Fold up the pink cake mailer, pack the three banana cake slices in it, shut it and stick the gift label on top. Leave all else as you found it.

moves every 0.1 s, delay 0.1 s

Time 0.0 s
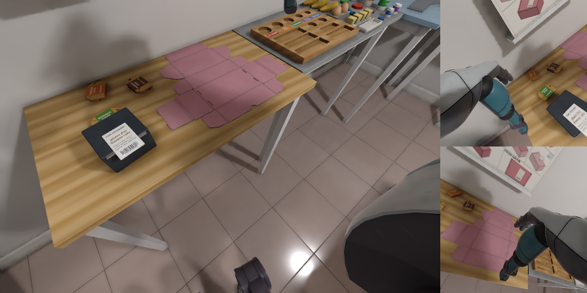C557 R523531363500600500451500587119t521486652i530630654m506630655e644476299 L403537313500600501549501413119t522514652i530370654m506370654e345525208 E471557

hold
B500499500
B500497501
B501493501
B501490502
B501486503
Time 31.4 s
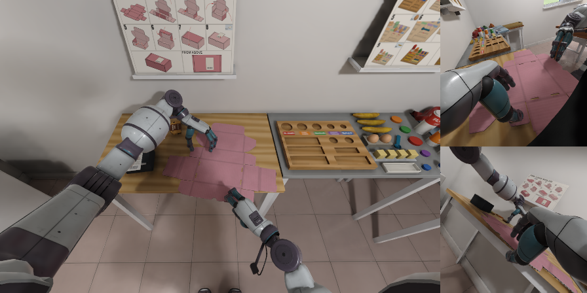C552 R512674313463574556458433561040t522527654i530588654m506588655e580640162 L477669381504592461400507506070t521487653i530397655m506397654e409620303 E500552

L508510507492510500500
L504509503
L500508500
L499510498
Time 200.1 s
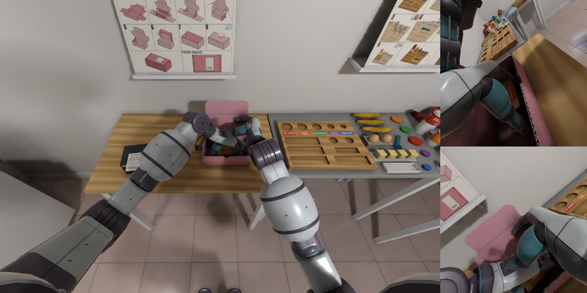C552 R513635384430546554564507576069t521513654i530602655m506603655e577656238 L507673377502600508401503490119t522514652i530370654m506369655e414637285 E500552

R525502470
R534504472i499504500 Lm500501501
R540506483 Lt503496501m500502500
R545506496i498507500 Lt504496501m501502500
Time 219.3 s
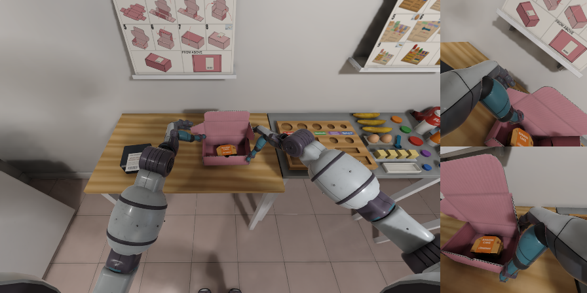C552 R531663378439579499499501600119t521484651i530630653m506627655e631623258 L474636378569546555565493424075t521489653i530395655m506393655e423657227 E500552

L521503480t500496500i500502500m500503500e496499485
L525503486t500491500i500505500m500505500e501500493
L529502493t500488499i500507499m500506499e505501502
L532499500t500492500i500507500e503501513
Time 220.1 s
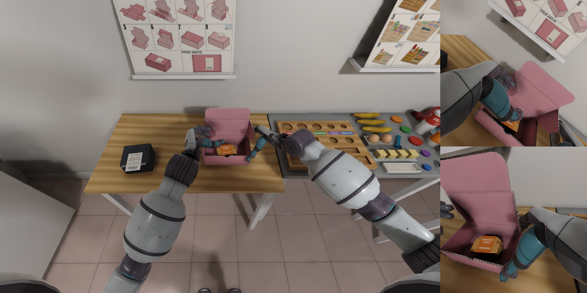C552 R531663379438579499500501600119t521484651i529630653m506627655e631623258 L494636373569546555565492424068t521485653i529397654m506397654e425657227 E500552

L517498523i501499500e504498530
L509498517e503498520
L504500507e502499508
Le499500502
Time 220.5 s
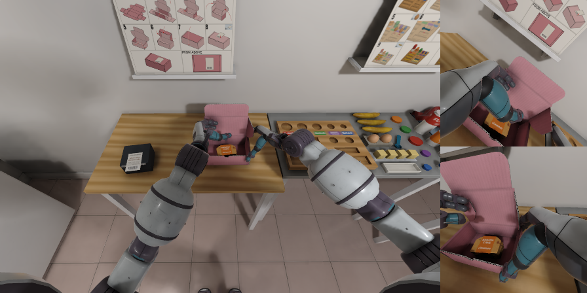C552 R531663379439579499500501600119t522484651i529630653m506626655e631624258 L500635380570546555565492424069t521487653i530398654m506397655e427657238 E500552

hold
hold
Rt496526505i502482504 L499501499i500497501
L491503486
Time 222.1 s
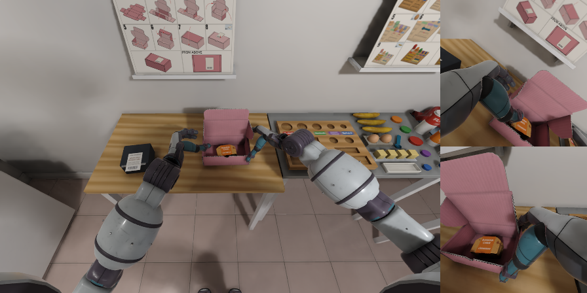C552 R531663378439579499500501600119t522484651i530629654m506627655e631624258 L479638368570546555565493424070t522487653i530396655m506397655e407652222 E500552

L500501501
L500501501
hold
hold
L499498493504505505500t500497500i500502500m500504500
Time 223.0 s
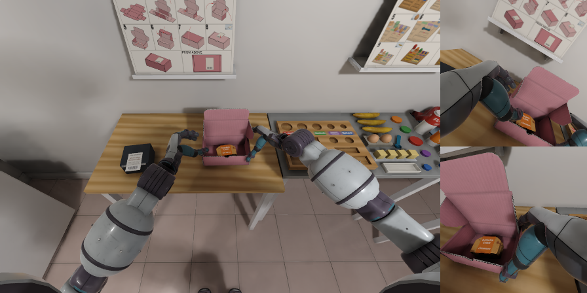C552 R531663379439579499500501600119t522484651i531629654m506627655e631624258 L478637363570549552555510417060t522483653i530404655m506402655e397648220 E500552

L507497488511513512500t500496500e465481502
L510497492512513512500t500496500e469482508
L512498495512513512500i500504499m500502499
L513500497511513511500t499500500i500501500m500501500
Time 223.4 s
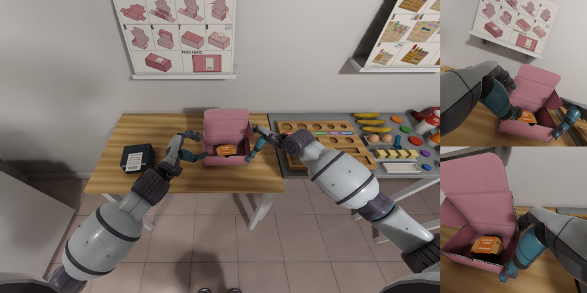C552 R531663379439579499500501600119t522484651i531629654m506627655e631624258 L481635358570554548536532412052t522478653i530406655m506406655e384641220 E500552

L514500499511513511500t500499500
L514500501511513511500i500499500
L514501502511513512500
L514501503511512512500
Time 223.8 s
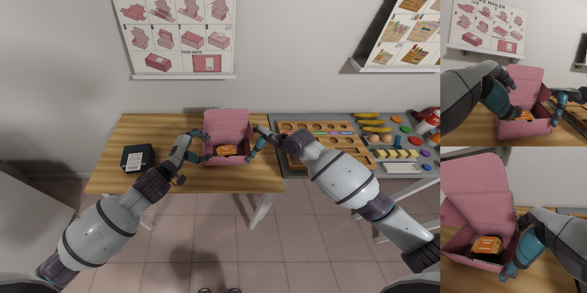C552 R531663379439579499500501600119t522484651i531629654m506627655e631624258 L487635357568558544513550414050t522477653i530407655m506407655e375636227 E500552

L515500504511512512500
L515500505510513512500
L515500505510513512500
L515499506511513512500
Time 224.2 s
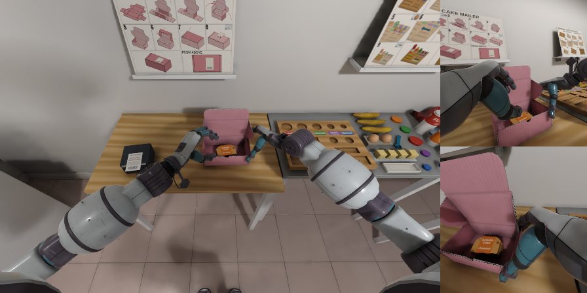C552 R531663379439579499500501600119t522484651i531629654m506627655e631624258 L493636358565563542489563423050t522477653i530407655m506407655e369629239 E500552

L515500506511513512500
L516498507511513511500
L516499507510513512500
L516498508510513512500
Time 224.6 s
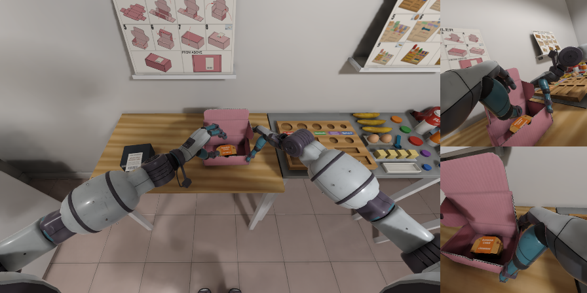C552 R531663379439579499500501600119t522484651i531629654m506627655e631624258 L499636361561567542466570438050t522477653i530407655m506407655e364621253 E500552

L516497509511513512500
L516498510511513512500
L517498510510513512500
L517498512510513512500
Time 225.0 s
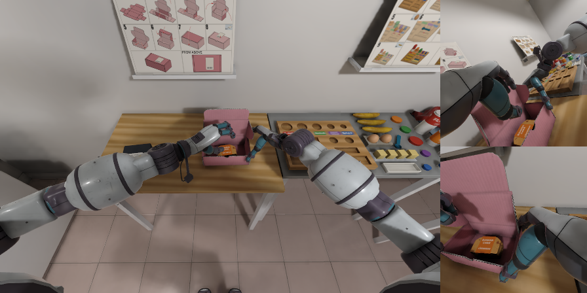C552 R531663379439579499500501600119t522484651i531629654m506627655e631624258 L506635364556571543444571457050t522477653i530407655m506407655e362609271 E500552

L517497512510513512500
L517497513511513512500
L517497513511513513500
L517498514510513513500
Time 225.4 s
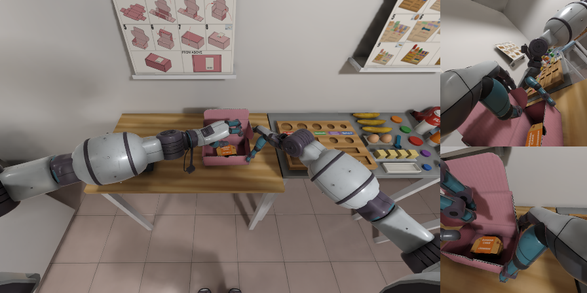C552 R531663378439579499500501600119t522484651i531629654m506627655e631624258 L513635369552573545427565480050t522477653i530407655m506407655e363594289 E500552

L517496515510513513500
Rt497525505i499485504 L518497515510513512500
L518497516510512512500
L524499518508510511500
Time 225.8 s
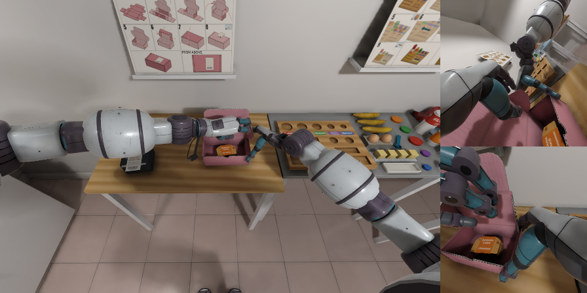C552 R531663378439579499499501600119t522484651i530630653m506626655e631624258 L520634374548574548415553503050t522477653i530407655m506407655e370576307 E500552

L528500520506507508500
L522508519503504505500
L510515516
L499518511
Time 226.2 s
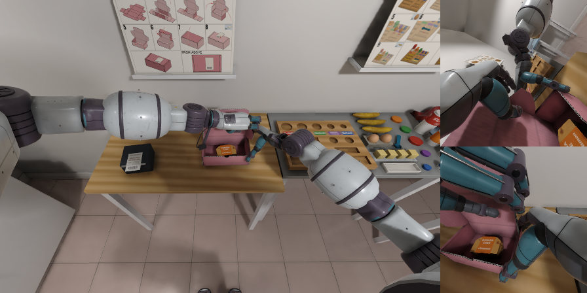C552 R531663378438579499499501600119t522483651i530630653m506626655e630624258 L528636382544575549411543514050t522477653i530407655m506407655e382564320 E500552

L493517505500499500500
L487513498502498501500
L482509492503496503500
L478505487505493506500
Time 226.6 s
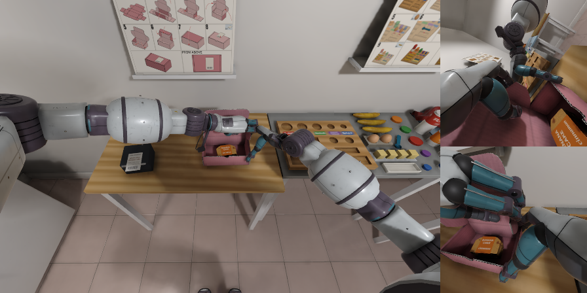C552 R531663378439579499499501600119t522483651i530630653m506626655e631623258 L525641383543575551410542513050t522477653i530407655m506406655e383569319 E500552

L476501487507491509500e483485493
L477498497508490510500m500504499e490480498
L480498510507490509500e496481502
L483499520505493506500m500504499e499486503
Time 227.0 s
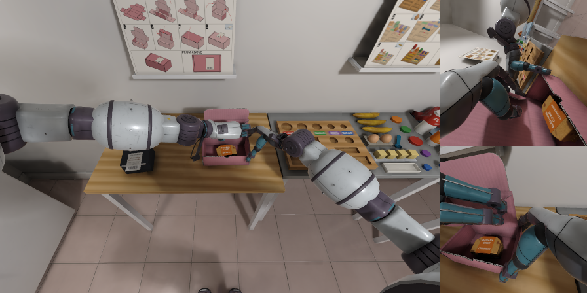C552 R531663379439579499499501600119t522483651i529630653m506626655e631624258 L515641381527573563405531505051t522477653i530407655m506405655e377565316 E500552

L485501522m500503499
L490500516501499501500m500503499
hold
Rt495525505i502484504 Lm499503499
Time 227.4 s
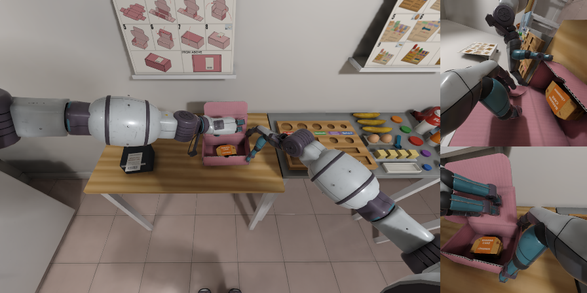C552 R531663378438579499500501600119t522483651i529630653m506626655e631624258 L510641387522572566404527503050t522477653i530407655m506406654e376561317 E500552

hold
hold
L500500500
L506501488498501499500m499503500
L513502475497503497500
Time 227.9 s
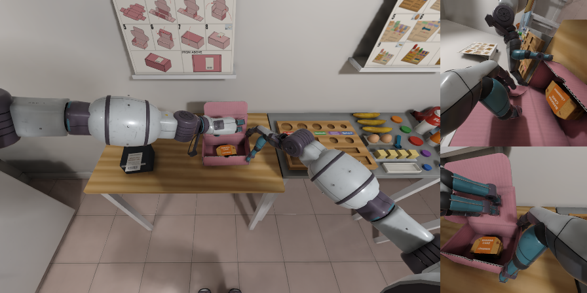C552 R531663378438579499500501600119t522483651i529629654m506626655e631624258 L510641387522572566404527503050t522477653i530407655m506407654e376561317 E500552

L521503469495505494500
L525501471494506493500
L526492476494507493500m500499500
L524486480495507494500m500498501
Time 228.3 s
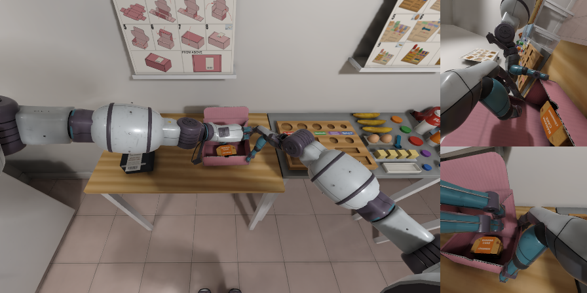C552 R531663378438579499500501600119t522484651i530628654m506627655e631624258 L519641375532574559406534507049t522477653i530407655m505409654e376566316 E500552

L516488488
Lm501498500
hold
hold
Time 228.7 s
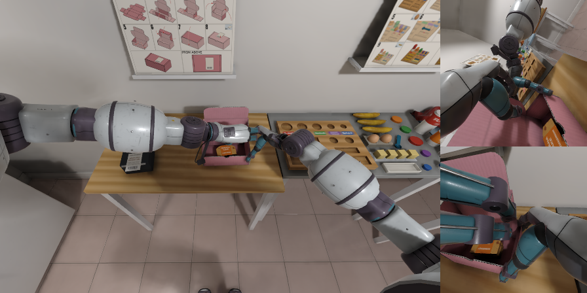C552 R531663378438579499500501600119t522484651i530628654m506627655e631624258 L525638370537575555408538511050t522477653i530407655m506407654e378566317 E500552

hold
L500500500
L499498500t500498500i500502500m500501500
L495488499498496499500t500495500i500505500m500505500
L490478498497492497500i500505500m500508500
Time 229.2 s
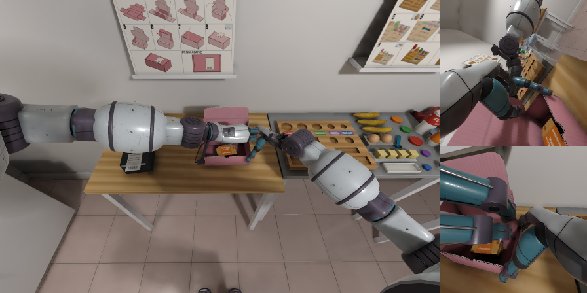C552 R531663378438579499500501600119t522484651i530628654m506627655e631624258 L524638370537575555408538511049t522477653i530407655m506407654e377566317 E500552

L490477497496487496500t500495500i500505500m500504500
L491482497495484495500t500496500i500505500m500505500e490506490
L494485498494483495500t500496500i500505500e494510492
L494484500494482495500t500499500i500501500m499500500e495511493
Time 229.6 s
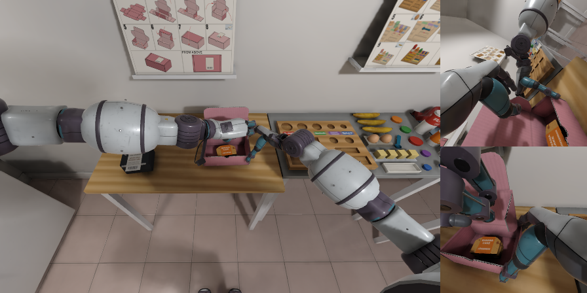C552 R531663378438579499500501600119t521484651i530628654m506627655e631624258 L521629369532576556410543494037t522471653i530414655m506414654e373565313 E500552

L494485500494482495500t500494499i500504499m500502500e497513494
L493485501495482495500t499500500i500501500m500499500e499512495
L493485503495482495500t500496499i500503499m500502499e502510497
L494485504495482495500t500501500i500499500m500501500e504509500
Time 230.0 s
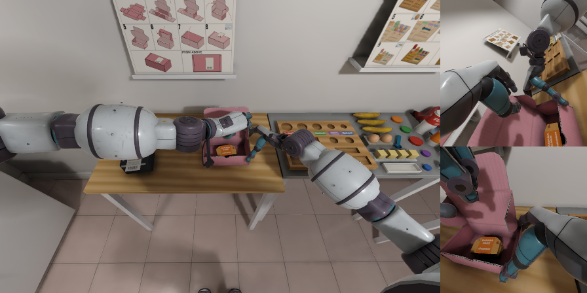C552 R531663378438579499500501600119t521484651i530628654m506627655e631624258 L517623369524579556418548468029t522467653i530418654m506416654e371569311 E500552

L494485505495482495500
L494487505495483496500
L493486506495482496500
L493486508495482496500
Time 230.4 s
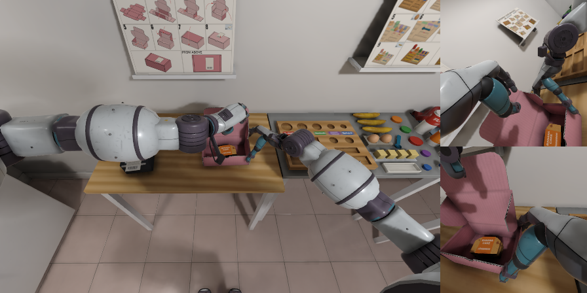C552 R531663378438579499500501600119t521484651i530628654m506627655e631624258 L514617371516582555433550445030t522467653i530417654m506417654e373572311 E500552

L494487508495482495500e512503508
L494487509495482495500
L494487510495482496500
L494489511494482496500
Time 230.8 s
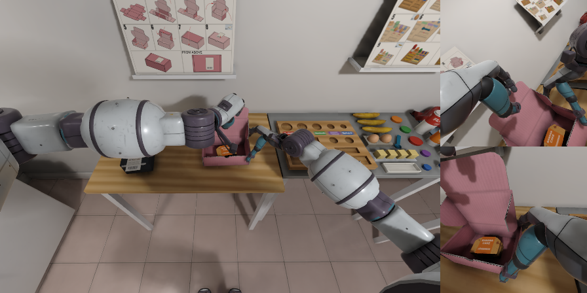C552 R531663379438579499499501600119t521484651i530628654m506627655e631624258 L511611374509585551452549427030t522467653i530417654m506417654e377574314 E500552

L494490513495482496500
L495491515495482496500e519502513
Ri501488503 L497494516495482496500e521502514
L499497518494482495500e524504514
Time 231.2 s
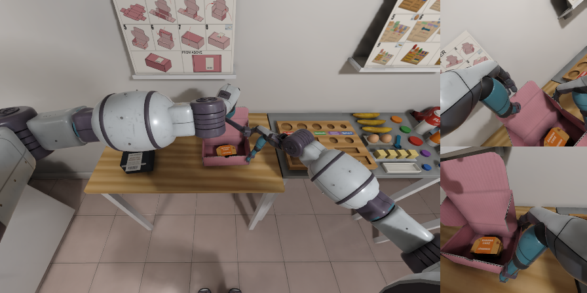C552 R531663378438579499499501600119t521484651i530628654m506627655e631624258 L508607378503589546475545414030t522467653i530417654m506417654e384576318 E500552

L500501519494482495500e525507512
L501502519495483496500
L501502512497489498500
L501502505
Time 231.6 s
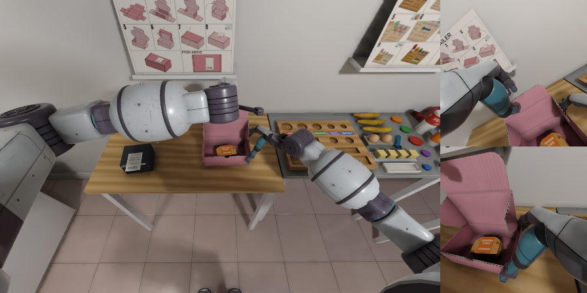C552 R531663378438579499499501600119t521483651i530628654m506627655e631623258 L507607385500592538501538408030t522467653i530417654m506417654e393578322 E500552

hold
hold
hold
hold
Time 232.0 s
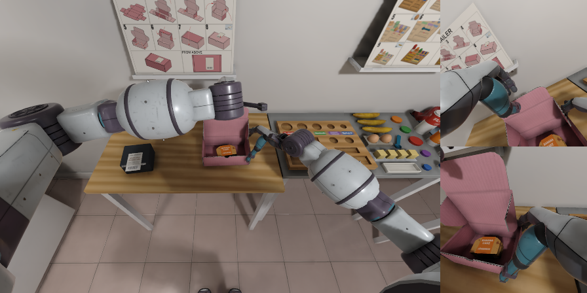C552 R531663378438579499499501600119t521483651i530628654m506627655e631624258 L507607386499593537504537407030t522467653i530417654m506417654e395579323 E500552

L501500501
L501500502
hold
hold
hold
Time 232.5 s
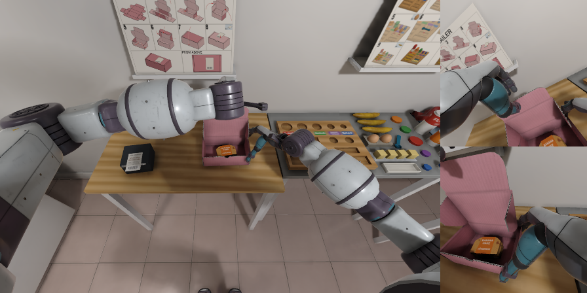C552 R531663378438579499499501600119t521483651i530628654m506627655e631624258 L507607387499593537504537407030t522467653i530417654m506417654e395579323 E500552

L498508503499500500500
L497517507498500500500
L496523509
L496520509498500500500e498505497
L497512505e499501499
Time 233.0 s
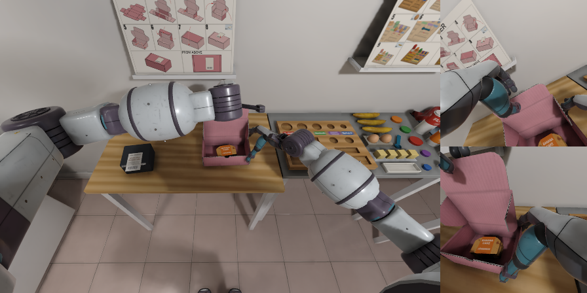C552 R531663378438579499499501600119t521483651i530628654m506627655e631623258 L506613389498593536504536407030t522467653i530417654m506417654e395581322 E500552

hold
L501501500
hold
Lt500499500m500501500
Lt500496500i500503500m500504500
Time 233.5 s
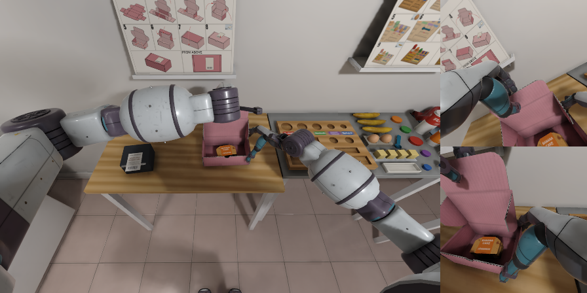C552 R531663378438579499499501600119t521483651i530628654m506627655e631623258 L506616390498594534504534406030t522467653i530417654m506417654e394581322 E500552

Lm500504500
Lt500496500i500504500m500505500
Lt500497500i500504500m500505500
Lt499497500m500505500
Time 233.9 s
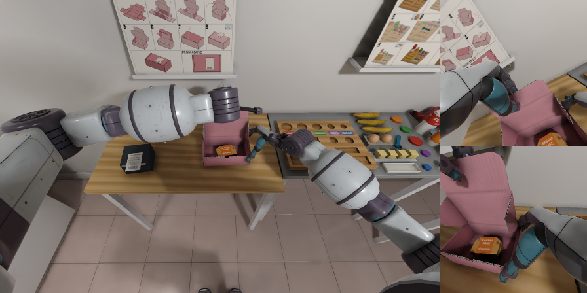C552 R531663378438579499499501600119t521483651i530628654m506627655e631623258 L506616390498594534504534406021t522463653i530421654m506422654e394581322 E500552

Lt499497500i500504500m500505500
Lt500497500i500504500m500505500
Lt500497500i500504500m500505500
Lt500496500i500504500m500505500
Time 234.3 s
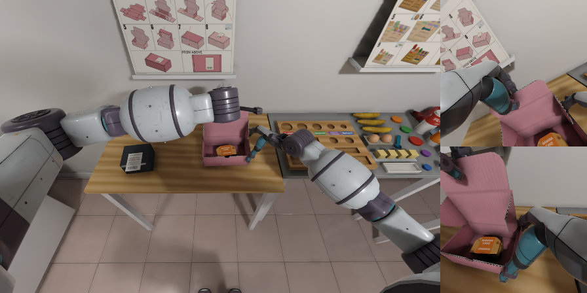C552 R531663378438579499499501600119t521483651i530628654m506627655e631623258 L506616390498594534504534406012t521459653i530426654m506429654e394581322 E500552

Li500504500m500505500
Lt500496500i500504500m500505500
Lt500496500i500504500
Lt500501500i500504500m500500499
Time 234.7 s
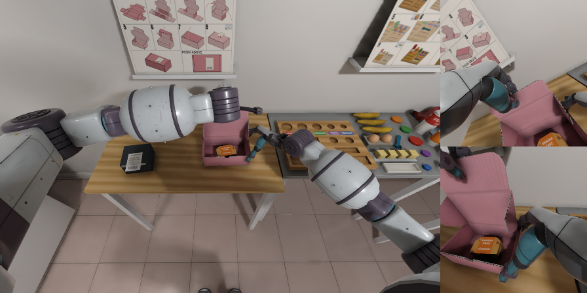C552 R531663378438579499499501600119t521483651i530628654m506627655e631623258 L506616390498594534504535406003t521456653i530431654m506434655e394581322 E500552

Li500505500m500500499
Lt501490497i500504498m500504498
Lt502480493i499509495m500508497
Lt503472490i499514493m501510496
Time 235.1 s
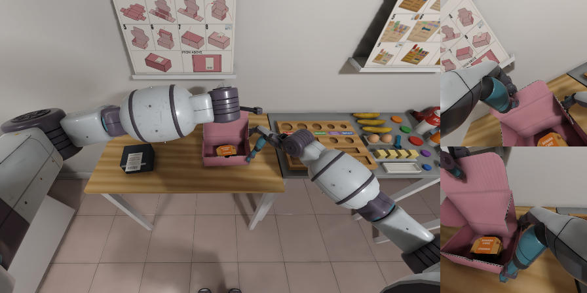C552 R531663378438579499499501600119t521483651i530628654m506627655e631623258 L506616390498594534504534406000t522454653i530435654m506434654e394581322 E500552

Lt503475491
Lm501510495
hold
Rt497525505i502489503
hold
hold
hold
L500499500
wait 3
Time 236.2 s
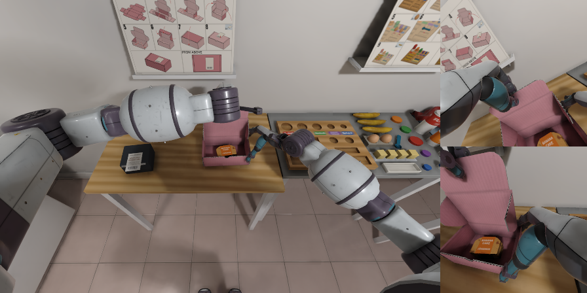C552 R531663378438579499499501600119t521484651i531628654m507627655e631623258 L506616390498594534504534406000t522452653i529434654m506434655e394581322 E500552

L500501493507499500500
L500503487514499500500
L501505484518500501500
L501506486519500501500e498513493
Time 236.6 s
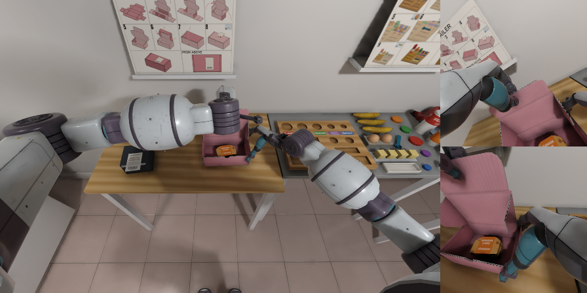C552 R531663378438579499499501600119t521484651i531628654m507627655e631623258 L506616387498589545504545411000t522452653i529434654m506434655e393584320 E500552

L501509488519500501500e500513493
Rt498525505m498487501 L501511490519500501500t502477491i500514494m501512494e501515493
L500512491519500501500e502516493
L500515491519500501500e504517493
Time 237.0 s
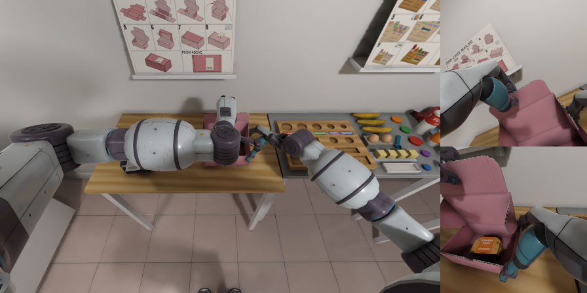C552 R531663379438579499499501600119t522484651i531628654m507627655e631623258 L506617383497574567504567426000t521452652i530434654m506434655e393589318 E500552

L500519492519500501500e506518493
L500522494518500501500t503477490m500511495
L500526496518499501500
L500528497518499501500
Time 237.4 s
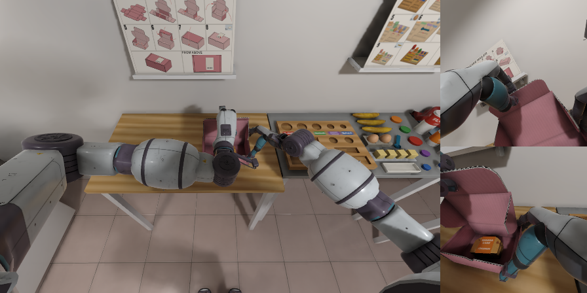C552 R531663379438579499499501600119t522485651i531629654m506628656e631623259 L506621380497554584503584446000t522450652i530433654m505433655e394595316 E500552

L500530496518500501500e513520495
L500531496518500501500
L500532499518500501500e515526489
L500530502517500501500e514530484
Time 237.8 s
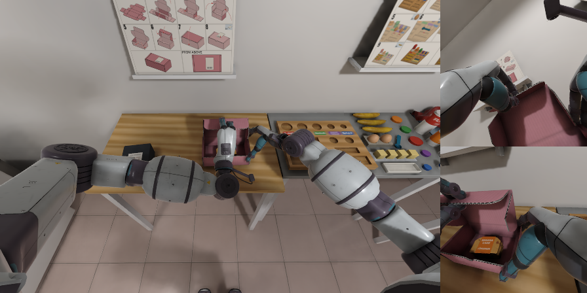C552 R531663378438579499499501600119t522485651i531629654m506627656e631623258 L506629377496529595502596471000t521453653i530435653m505433655e399603313 E500552

L500523503510500501500e509521487
hold
hold
hold
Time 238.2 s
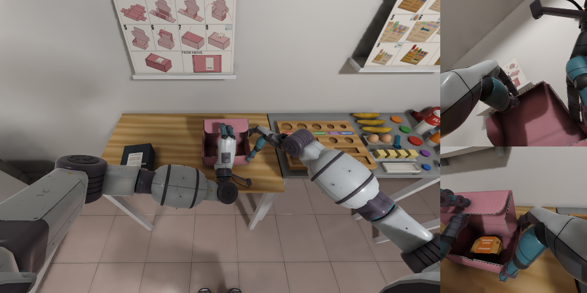C552 R531663379438579499499501600119t522485651i531629654m506627656e631624259 L506633378495514599501599487000t521453653i530434654m505431655e403611309 E500552

hold
L500510498t502481493i499511495m502510496e497507494
L500510492t501493498i500504499m501503499e495511489
L501509488t500501500i501500500m499500500e494513486
L501504489495501499500i500501500m499501500e493510487
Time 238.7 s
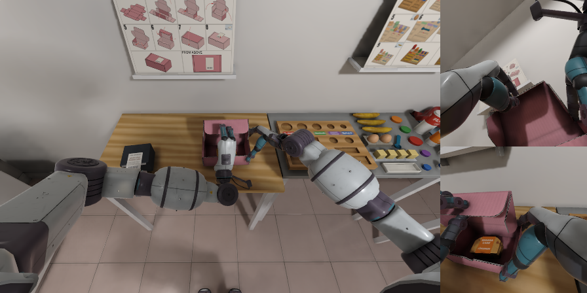C552 R531663379438579499499501600119t522485651i531629654m506628656e631623259 L506634375495514599501599486003t522454653i530432654m505429656e403613307 E500552

L500494494489500499500i500501499m500501499
L500483498482500499500t500500499i500501499m500500499
L500477500479500499500t500502499i500499499m500498499
L500478499478500499500t500506500i500494500m500492499e487485504
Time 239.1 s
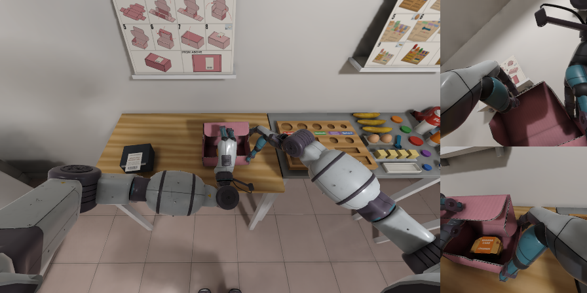C552 R531663378438579499499501600119t522485651i531628654m506627656e631623258 L506632372495527596502596473006t522456653i530430654m505429655e398614303 E500552

L500478499478500499500t500509501i499488500m501490500e490484507
L501476500479500499500t500511501i499485500m501490500e492484508
Ri500489503 L500479500479500499500t500511501i500487500m501490500e495487508
L500478502479500499500t500512500i500490500m501490499e497486510
